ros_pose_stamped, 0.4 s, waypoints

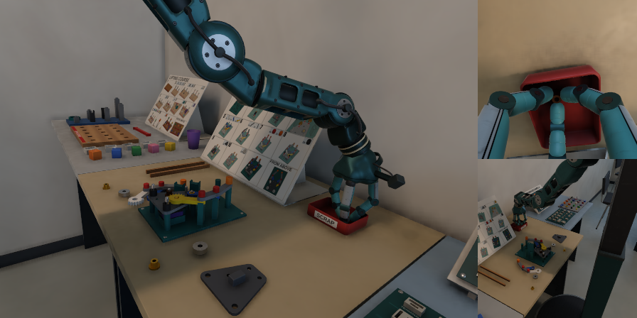R 531 -288 21, 1 0 -100, -65 76 0, 12, tips 0 -15 151, 12 7 151, -13 7 152. Base. Camera -57 -486 318, 70 65 -31, 69 -72 7
pose: {position: {x: 0.5312, y: -0.2884, z: 0.0208}, orientation: {x: -0.350, y: 0.937, z: -0.001, w: 0.002}}
gripper: {position: 0.0121}
thumb: {thumb_x: 0.0000, thumb_y: -0.0151, thumb_z: 0.1512}
index: {index_x: 0.0117, index_y: 0.0067, index_z: 0.1508}
middle: {middle_x: -0.0126, middle_y: 0.0073, middle_z: 0.1516}
base: {forward: 0.0000, left: 0.0000, turn_left: 0.000}

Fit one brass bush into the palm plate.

pose: {position: {x: 0.5302, y: -0.2883, z: 0.0257}, orientation: {x: -0.350, y: 0.937, z: -0.001, w: 0.002}}
gripper: {position: 0.0169}
thumb: {thumb_x: 0.0000, thumb_y: -0.0173, thumb_z: 0.1522}
index: {index_x: 0.0142, index_y: 0.0080, index_z: 0.1529}
middle: {middle_x: -0.0146, middle_y: 0.0082, middle_z: 0.1526}
base: {forward: 0.0001, left: 0.0000, turn_left: 0.000}
